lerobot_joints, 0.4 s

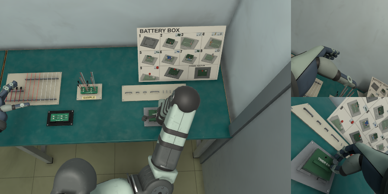R joints 138 32 -14 129 8 36 -7, 409 -377 50, 0 1 -100, 89 -46 0, 20, tips 13 23 104, 20 55 105, 5 55 105, -8 33 55. L joints 144 68 31 126 -14 13 1, 525 148 388, 29 -95 -9, -95 -28 -13, 81, tips 13 10 103, 18 -89 104, 3 -89 105, -11 -90 102. Torso joints 698. Base. Camera -4 -146 1279, 38 -14 -92, -33 -94 0
{"right_j1.pos": 138.1, "right_j2.pos": 31.7, "right_j3.pos": -14.1, "right_j4.pos": 129.5, "right_j5.pos": 7.7, "right_j6.pos": 35.8, "right_j7.pos": -6.6, "right_grip.pos": 24, "right_thumb_x.pos": 12.8, "right_thumb_y.pos": 22.9, "right_thumb_z.pos": 104.5, "right_index_x.pos": 20.4, "right_index_y.pos": 55.1, "right_index_z.pos": 104.9, "right_middle_x.pos": 5.3, "right_middle_y.pos": 55.3, "right_middle_z.pos": 104.9, "right_ring_x.pos": -8.3, "right_ring_y.pos": 33.4, "right_ring_z.pos": 55.2, "left_j1.pos": 143.9, "left_j2.pos": 67.7, "left_j3.pos": 31.3, "left_j4.pos": 125.5, "left_j5.pos": -14.1, "left_j6.pos": 13.2, "left_j7.pos": 1.2, "left_grip.pos": 100, "left_thumb_x.pos": 12.6, "left_thumb_y.pos": 10.3, "left_thumb_z.pos": 103.3, "left_index_x.pos": 17.8, "left_index_y.pos": -89.0, "left_index_z.pos": 104.3, "left_middle_x.pos": 3.3, "left_middle_y.pos": -89.5, "left_middle_z.pos": 105.3, "left_ring_x.pos": -10.6, "left_ring_y.pos": -90.1, "left_ring_z.pos": 102.1, "t1.pos": 697.7, "forward.pos": 0.0, "left.pos": 0.0, "turn_left.pos": 0.0}

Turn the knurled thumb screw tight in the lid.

{"right_j1.pos": 143.0, "right_j2.pos": 43.3, "right_j3.pos": -27.7, "right_j4.pos": 121.2, "right_j5.pos": -21.5, "right_j6.pos": 12.2, "right_j7.pos": -63.4, "right_grip.pos": 25, "right_thumb_x.pos": 13.0, "right_thumb_y.pos": 22.7, "right_thumb_z.pos": 104.5, "right_index_x.pos": 20.3, "right_index_y.pos": 54.4, "right_index_z.pos": 104.9, "right_middle_x.pos": 5.2, "right_middle_y.pos": 54.8, "right_middle_z.pos": 104.9, "right_ring_x.pos": -8.3, "right_ring_y.pos": 33.3, "right_ring_z.pos": 55.2, "left_j1.pos": 143.8, "left_j2.pos": 67.6, "left_j3.pos": 31.4, "left_j4.pos": 125.4, "left_j5.pos": -14.1, "left_j6.pos": 13.2, "left_j7.pos": 1.3, "left_grip.pos": 100, "left_thumb_x.pos": 12.6, "left_thumb_y.pos": 10.3, "left_thumb_z.pos": 103.3, "left_index_x.pos": 17.8, "left_index_y.pos": -89.0, "left_index_z.pos": 104.3, "left_middle_x.pos": 3.3, "left_middle_y.pos": -89.5, "left_middle_z.pos": 105.3, "left_ring_x.pos": -10.6, "left_ring_y.pos": -90.1, "left_ring_z.pos": 102.1, "t1.pos": 697.8, "forward.pos": 0.1, "left.pos": -0.1, "turn_left.pos": 0.0}
